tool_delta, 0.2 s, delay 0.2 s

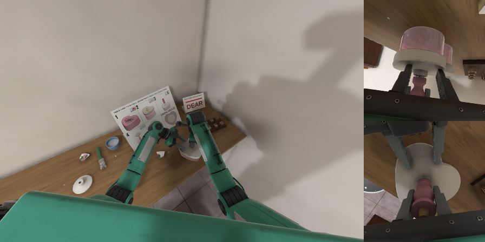R 67 664 428, 0 100 0, 13 0 99, 33. L 11 700 440, 78 62 -11, 14 -1 99, 46. Base. Camera 781, 0 74 67, 100 0 0

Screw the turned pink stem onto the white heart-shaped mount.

R503501501499502571491 L510499507500502500501 B500500500
